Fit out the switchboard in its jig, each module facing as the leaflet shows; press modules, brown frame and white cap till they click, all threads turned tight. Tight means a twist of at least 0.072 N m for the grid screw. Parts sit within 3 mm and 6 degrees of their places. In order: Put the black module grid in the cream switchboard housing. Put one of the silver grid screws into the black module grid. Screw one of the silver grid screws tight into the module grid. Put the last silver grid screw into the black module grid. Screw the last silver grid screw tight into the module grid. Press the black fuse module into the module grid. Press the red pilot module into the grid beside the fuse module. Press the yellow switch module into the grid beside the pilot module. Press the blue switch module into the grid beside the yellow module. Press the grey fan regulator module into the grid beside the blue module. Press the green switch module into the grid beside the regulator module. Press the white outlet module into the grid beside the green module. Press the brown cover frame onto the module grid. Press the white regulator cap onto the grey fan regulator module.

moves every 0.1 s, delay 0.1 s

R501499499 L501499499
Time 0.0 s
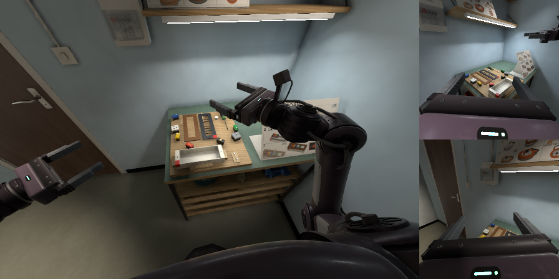C547 R513549348433507574573489568110e584610274 L416575311558507581581505441110e405605195 E487547

B501499497
B504498488
B508496477
B513493466
B516490456
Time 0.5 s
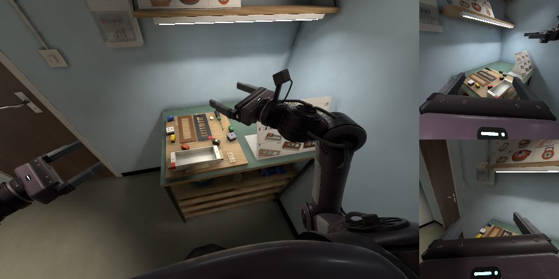C547 R513549349433507574573489568110e584610276 L416575311558507581581505441110e406605194 E487547

B519488446
R503500499 B521487438
B524486432
B525484428
B526484425
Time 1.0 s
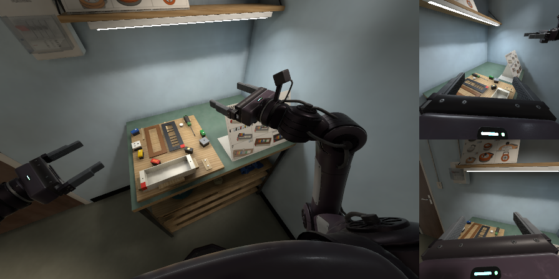C547 R513549348433507574573489568110e583610275 L416575311558507581581505441110e406605191 E487547

B526483424
B526483424
B526484426
B524485430
B522486436
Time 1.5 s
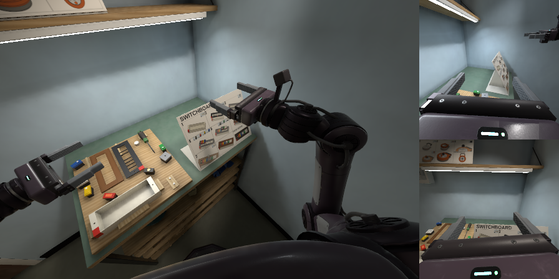C547 R513549348433507574573489568110e582610274 L416575310558507581581505441110e406605191 E487547

B520488444
B517491453
B513493462
B509494472
B506496484
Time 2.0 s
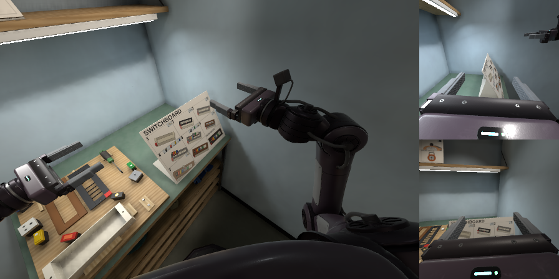C547 R513549348433507574573489568110e583610274 L416575310558507581581505441110e405605193 E487547

hold
hold
hold
hold
hold
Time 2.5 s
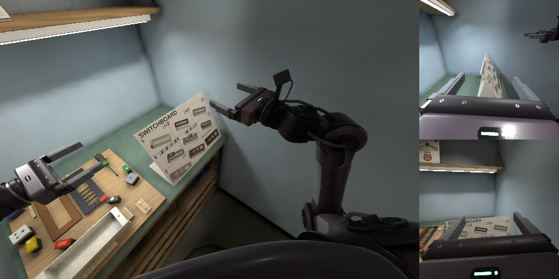C547 R513549348433507574573489568110e585610274 L416575311558507581581505441110e406605195 E487547

hold
hold
hold
hold
R501500499 L501500499
R501504499e500505500 L501504499e499504501
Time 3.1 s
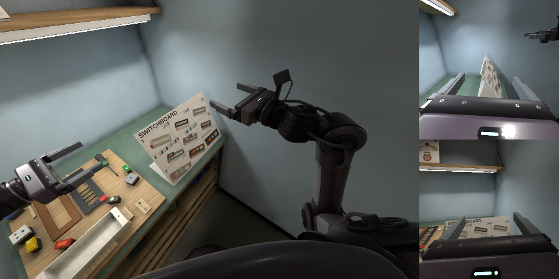C547 R513549348433507574573489568110e584610274 L416575311558507581581505441110e405605195 E487547

R501510499e500511501 L501510499e499511501
R501516499e500517501 L501516499e499517501
R501522499e498522498 L501521499e500520500
R501526499e497526493 L500526499e501521499
R501523499e498523496 L500524499e501521500
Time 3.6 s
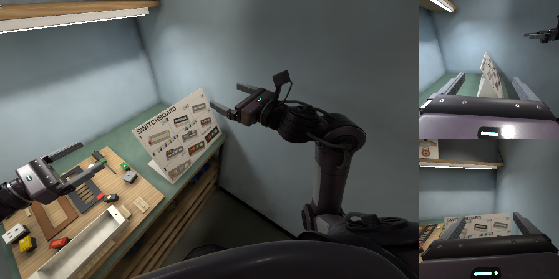C547 R513550348433507574573489568110e584611273 L416575311558507581581505441110e406605195 E487547

R501519499e500520500 L501520499e500520501
R501519499e500520501 L502518499e499519501
R501520499e500520501 L501519499e499520501
R501519498e500520502 L501519499e499520501
R501520498e499520501 L501520499e499520500
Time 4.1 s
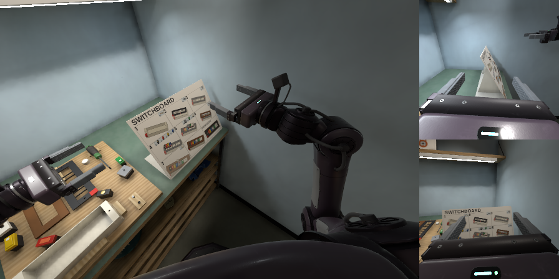C547 R513551348433507574573489568110e584611272 L416577311558507581581505441110e406605195 E487547

R501520499e499521500 L501520499e499520500
R501519499e500520501 L501519499e499520501
R500518499e500519502 L501518499e499520501
R500519499e500519502 L501518499e499520501
R501516499e502517505 L500516499e498520502
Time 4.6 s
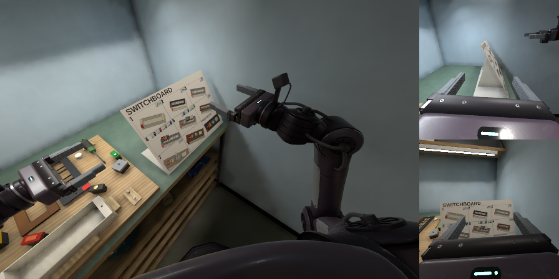C547 R513551348433507574573489568110e584611272 L416576311558507581581505441110e406605195 E487547

R501510499e503512509 L500510499e497516503
L501503499
hold
hold
hold
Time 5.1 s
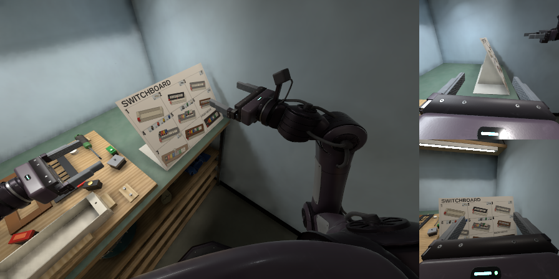C547 R513549348433507574573489568110e585610274 L416574311558507581581505441110e405605195 E487547

hold
E503500
E518500
E546500
E579500
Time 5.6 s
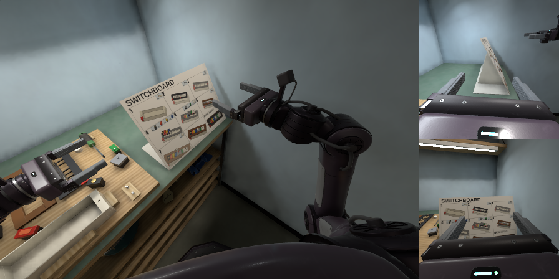C547 R518549348436507576576489565110e586610271 L419575314562507579578505438110e404605199 E489547

E609500
E631499
E641499
E638499
E623500
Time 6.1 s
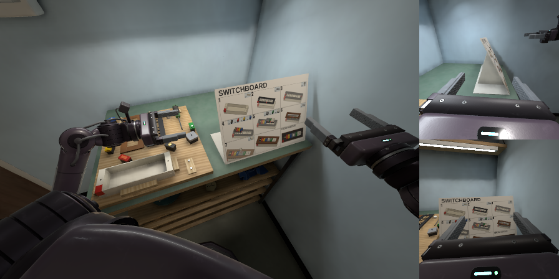C547 R585549314494507600599489507110e594610212 L486575346596507527526505404110e405605263 E526547

E597500
E562500
hold
hold
hold
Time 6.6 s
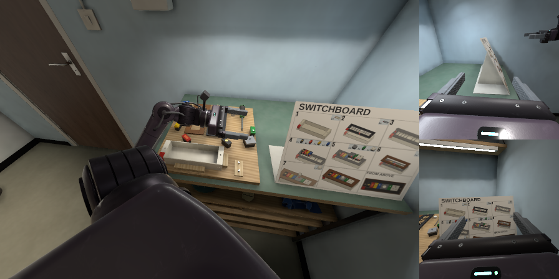C547 R612549273535507593593489466110e579610175 L535575342599507485485505401110e427605299 E550547

hold
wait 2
L498501506495499505493
L496503514490498511500
L494505523485497517500e489472535
L492508529480495522500e484457542
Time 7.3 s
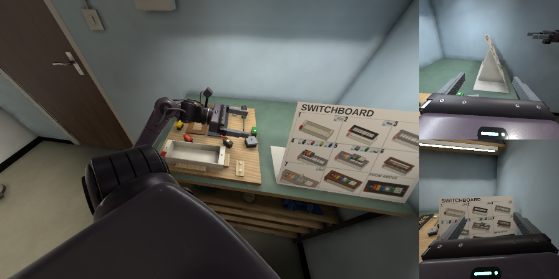C547 R613549272536507593593489465110e578610175 L535576345598514485485497401110e427602304 E550547

L491508531479492524500e484448542
L491508531480490525500e488443539
L491507530480488525500
L491506531481487524500
L490507532483485524500
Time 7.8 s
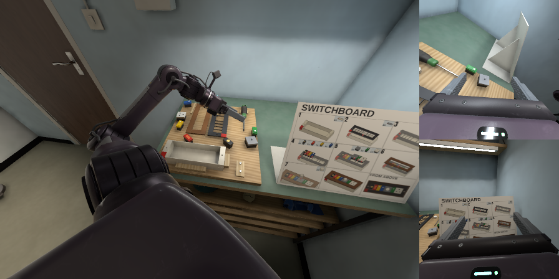C547 R613549272536507593593489465110e578610175 L531580362585550486511457411103e421575326 E550547

L490507532484483524500
L489506531486481523500
L488505531487480523500
L488505531489478523500
L489507531491478524500
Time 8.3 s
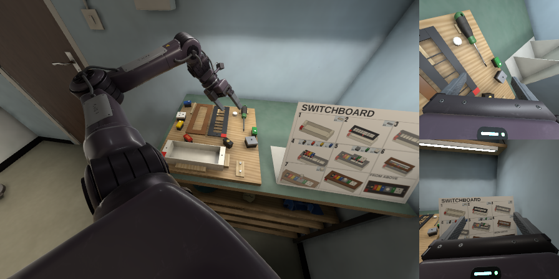C547 R612549272536507593593489465110e578610174 L525585381559580490559448438103e428537337 E550547

L488512530494479525500
L489516528497480525500
L489520524500483524500
L490521519502486523500
L492517513502490518500
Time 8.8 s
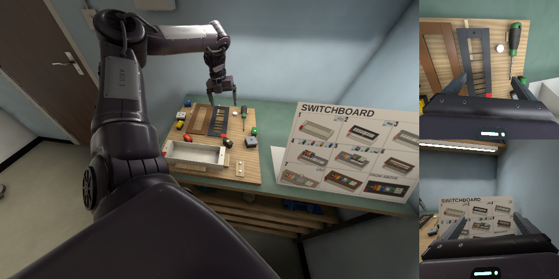C547 R612549272536507593593489465110e578610174 L518593397520598497594480473103e456514341 E550547

L495511508502494512500
L497505503
R499499498
hold
hold
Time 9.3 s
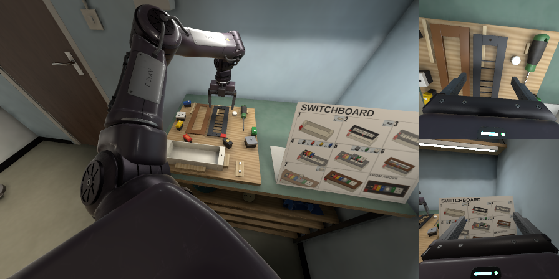C547 R612549271536507593593489465110e578610174 L516598402500600500599500484103e470513342 E550547

hold
hold
L499498498
hold
hold
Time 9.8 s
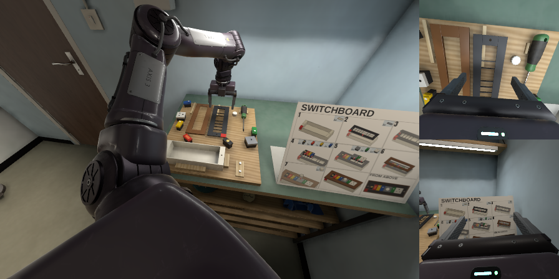C547 R612549271536507593593489465110e578610174 L516598402501600500599499483103e470513342 E550547

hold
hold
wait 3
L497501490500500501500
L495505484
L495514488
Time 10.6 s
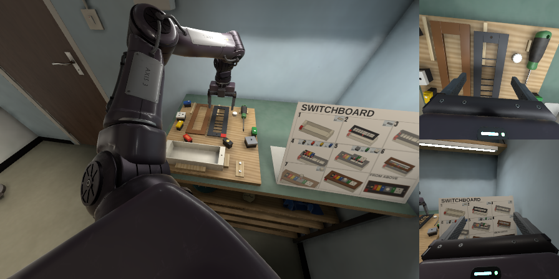C547 R612549271536507593593489465110e578610174 L515599399500600500599500483103e469513342 E550547

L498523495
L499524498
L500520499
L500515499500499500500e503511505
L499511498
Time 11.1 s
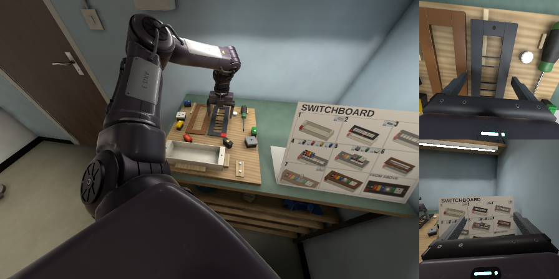C547 R612549271536507593593489465110e578610174 L514610398499600500599501484103e466516344 E550547

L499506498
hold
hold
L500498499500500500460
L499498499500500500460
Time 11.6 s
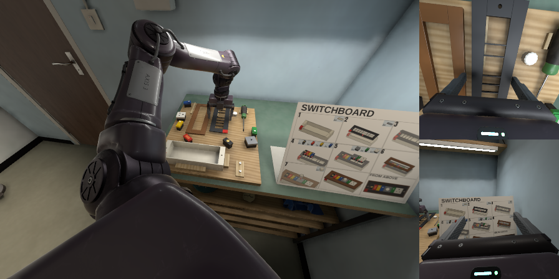C547 R612549271536507593593489465110e578610174 L515613398500600500599500484103e466519345 E550547

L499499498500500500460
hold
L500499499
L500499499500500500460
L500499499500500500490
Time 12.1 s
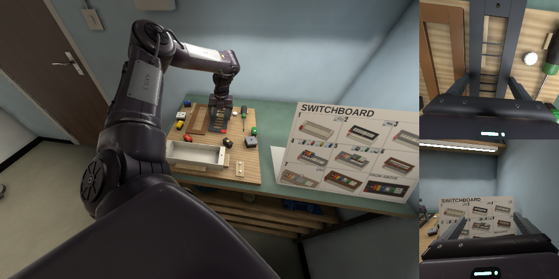C547 R612549271536507593593489465110e578610174 L515613398500600500599500484089e466519345 E550547

L499499498500500500490
L499499498500500500490
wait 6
L500499499
hold
hold
L500488499
L499475498501501500500
L498460494502504500500
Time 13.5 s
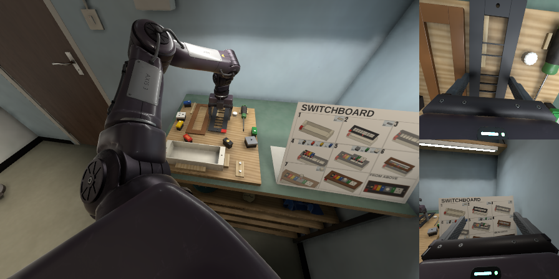C547 R612549271536507593593489465110e578610174 L514611398499600499599500484089e466518344 E550547

L496452488504508499500
L493458479510516498500
L489470471516524498500e444500487
L488476467518528498500
L487479460517533500500
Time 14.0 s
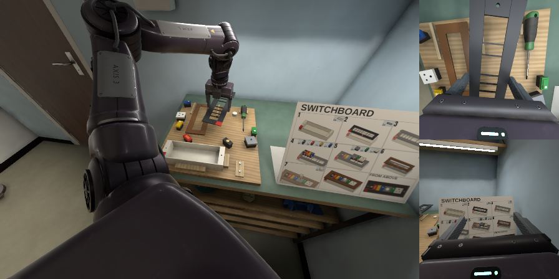C547 R612549271536507593593489465110e578610174 L511591390504599515592502461089e447511338 E550547

L485482452514537505500
L484490447508539510500e469511485
L483499445502539513500e480488478
L481511445492538514500e490469474
L480520446485536515500e502460474
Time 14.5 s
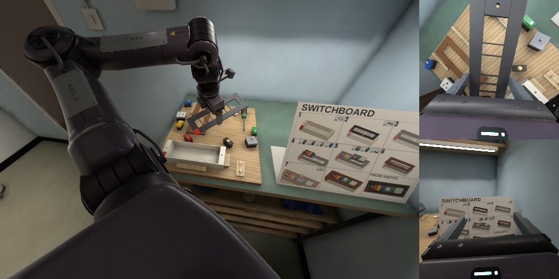C547 R613549272536507593593489465110e579610174 L504584364511595530544522413089e425518329 E550547

L482522453483531513500e511460478
L486518462484525509500e513471486
L490511473489518505500e507486494
L493505482495512502500
L496501491
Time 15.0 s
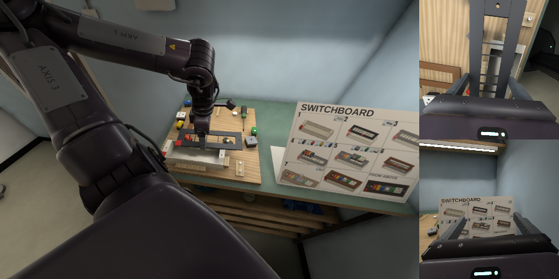C547 R613549272536507593593489465110e578610175 L496594342500600502488502401089e427502319 E550547

hold
L499500499
hold
hold
hold
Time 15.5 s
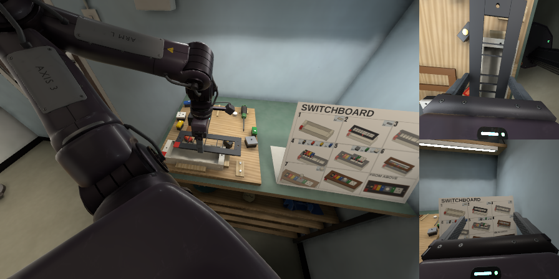C547 R613549272536507593593489465110e578610175 L495595340500600500484500401089e426502319 E550547

L499499499500501500500
hold
hold
hold
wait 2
L491502497500499500500
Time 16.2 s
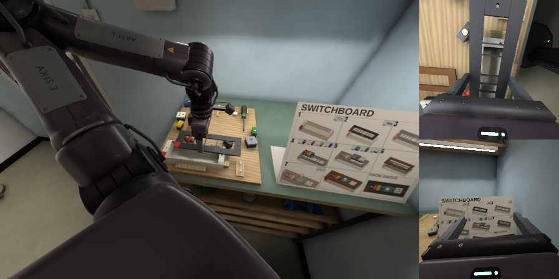C547 R613549272536507593593489465110e578610175 L495595340500600500483500401089e426502319 E550547

L482505495
L477506494
L475507493500499500500
L477508494
L480509495
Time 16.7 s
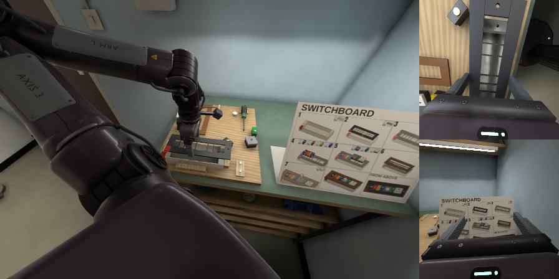C547 R613549272536507593593489465110e578610175 L485598337500600500485500401089e419504313 E550547

L488509496500500501500
L495509498
L499509499
L500508499
L499505498
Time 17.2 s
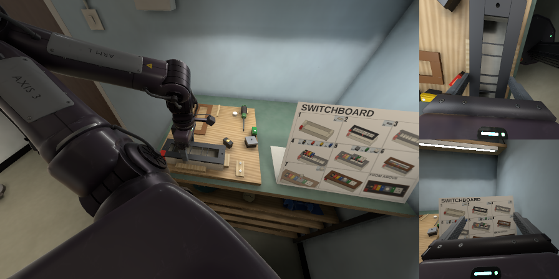C547 R613549272536507593593489465110e578610175 L480604337499600500485500401089e417505310 E550547

L499501498
L499500499
L499498499
L499497499
L500495499
hold
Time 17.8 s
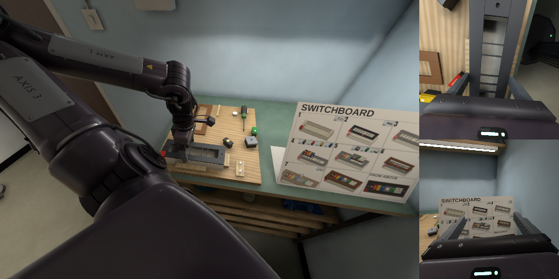C547 R613549272536507593593489465110e578610175 L480604336499600500485500401089e417505310 E550547

hold
hold
L499505499
L499509499500500500512
L500507499
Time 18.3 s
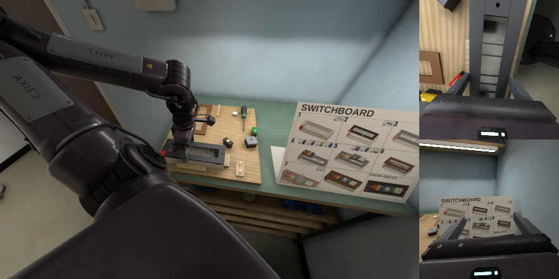C547 R613549272536507593593489465110e578610175 L480604337499600500485500401089e417505311 E550547

hold
hold
hold
hold
L499498498
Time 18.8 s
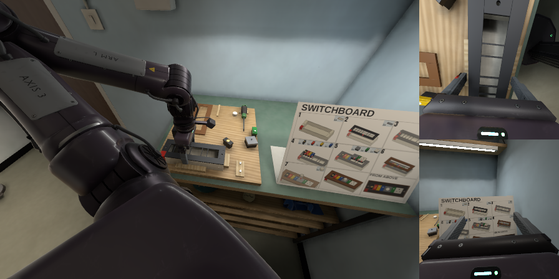C547 R613549272536507593593489465110e578610174 L480606336499600499485499401101e417506312 E550547

hold
hold
L501488499500499500500
L505477499500496500460
L519476496502485499460
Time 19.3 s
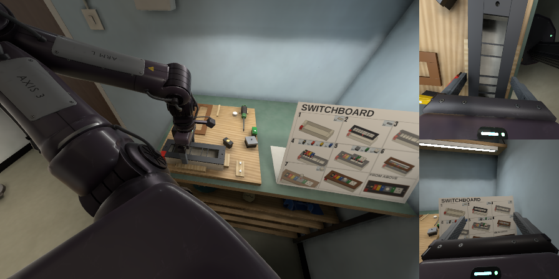C547 R613549272536507593593489465110e578610174 L480604336499600500486499401101e417505311 E550547

L535481492503474498460
L546487491504466496500e522503530
L552492492506462493500e531496529
L556496491506460489460e536490524
L556499490505460487460
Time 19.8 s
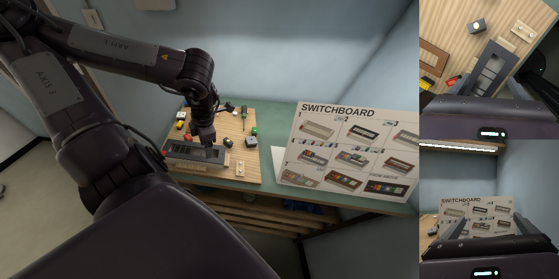C547 R613549272536507593593489465110e579610175 L500595333503600507536506407080e426505321 E550547

L552503489498461492460
L547507487491465499460
L538510489489471504460e558494516
L528511491490478506472e546509519
L516513494494486504500e530516518
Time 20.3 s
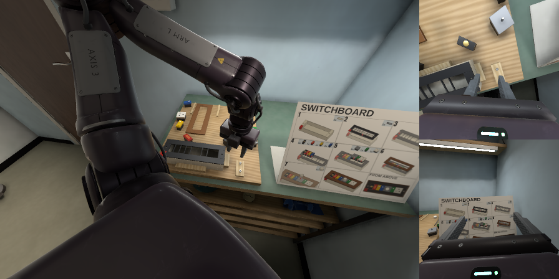C547 R613549272536507593593489465110e578610175 L527598328504600506587499451034e455497330 E550547

L507514497498493501500e516516515
L501509499e507511509
hold
hold
hold
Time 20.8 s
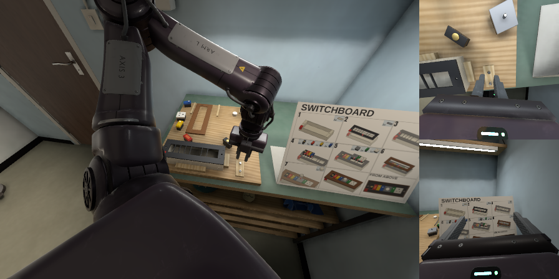C547 R612549271536507593593489465110e578610174 L531603326500600500593500463020e464503336 E550547

hold
hold
hold
L499500500
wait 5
L499509500499500500500
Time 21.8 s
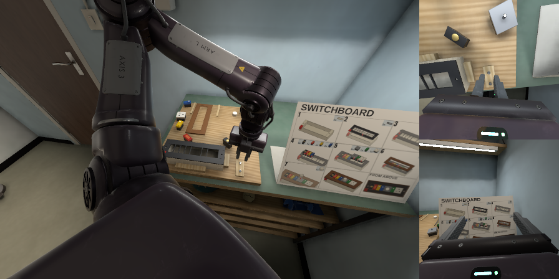C547 R612549272536507593593489465110e578610175 L531603326500600500593500463020e463503336 E550547

L498519500
L498521500
L499516499
L499508499
L499502499
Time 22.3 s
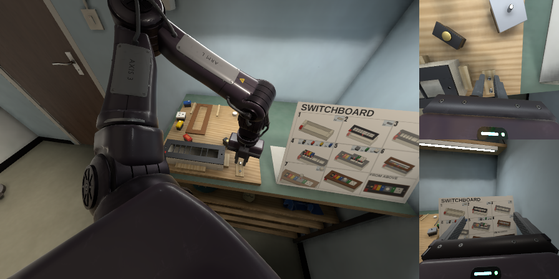C547 R612549272536507593593489465110e578610174 L531612326500600499593500463020e466506338 E550547

hold
L499499499500500500480
hold
hold
hold
hold
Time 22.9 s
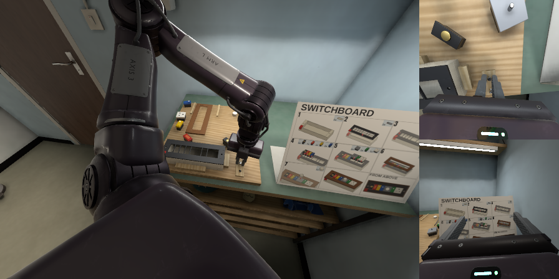C547 R612549272536507593593489465110e578610175 L531612326500600499593500463009e466506338 E550547

hold
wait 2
L499493499
L499483499
L499469499
L497460500500497499500
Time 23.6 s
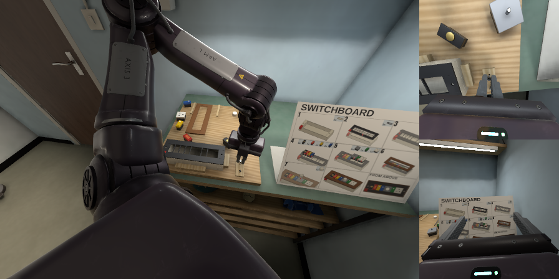C547 R612549272536507593593489465110e578610174 L531607326500600499593500463008e465505337 E550547

L487467502502482498500
L476480505504466496500
L471490507504458494500
L469494508504456493500e459515496
L469496507502456494500e464505487
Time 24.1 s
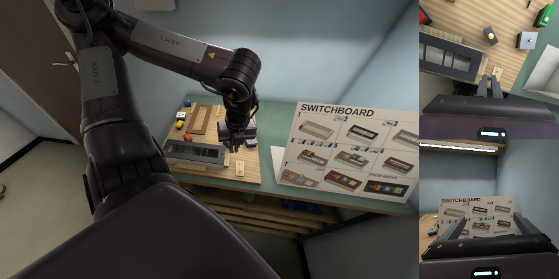C547 R612549272536507593593489465110e578610175 L521594329507600506599492515008e447506335 E550547

L469496505500457496500e469495480
L468496505498457498500e474494479
L468497505496456500500e477496481
L468499504494456500500e480494479
L467499504494456501500e482489474
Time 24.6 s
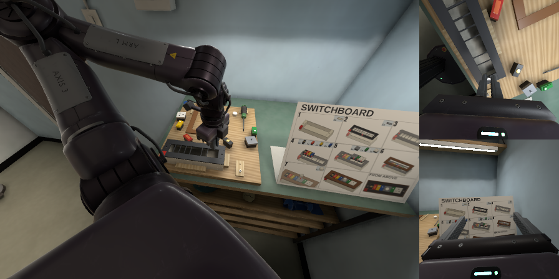C547 R613549272536507593593489465110e578610175 L504593332505600508554490584008e429507325 E550547

L467498504495456501500e483493476
L467499504496456501500e484492474
L468500504497456501500e485493475
L468500504498456500500e484500477
L468500505499456500500e483504478
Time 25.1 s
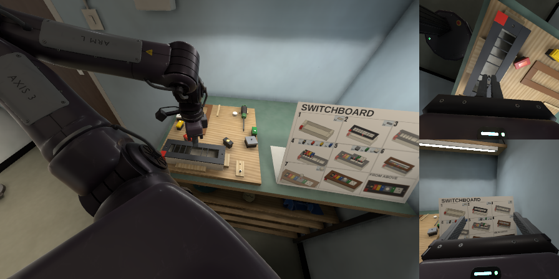C547 R613549272536507593593489465110e578610175 L486593335500600502472499596008e418504311 E550547

L468501505500456500500e486503478
L468502505500456500500
L469502505500456500500e487507481
L469502505500457500500e488508482
L469503504500458500500
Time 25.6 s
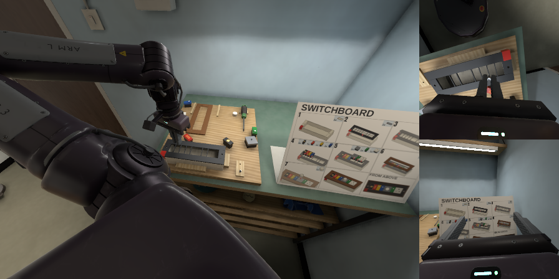C547 R613549272536507593593489465110e578610175 L469594339500600501409500542008e409506298 E550547

L472502503500462501500
L478502503499469501500
L486506501499480500500
L493510500500490500500
L497507500501496500500
